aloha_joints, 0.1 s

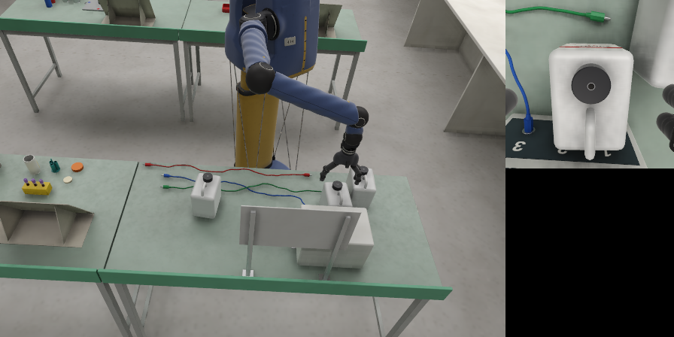R joints 102 36 -116 93 -71 9 92, 830 -251 230, 0 0 -100, 59 81 0, 139, tips 0 -82 176, 15 80 178, -15 80 178. Torso joints 932. Base. Camera 1556 -1356 1577, -54 43 -73, 58 81 5
[1.787, 0.629, -2.026, 1.616, -1.235, 0.155, 1.607, 0.91, 0.000, -0.082, 0.176, 0.015, 0.080, 0.178, -0.015, 0.080, 0.178, 0.932, 0.000, 0.000, 0.000]

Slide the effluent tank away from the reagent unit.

[1.744, 0.619, -2.041, 1.557, -1.199, 0.134, 1.530, 0.91, 0.000, -0.082, 0.176, 0.015, 0.080, 0.178, -0.015, 0.079, 0.178, 0.932, 0.000, 0.000, 0.000]
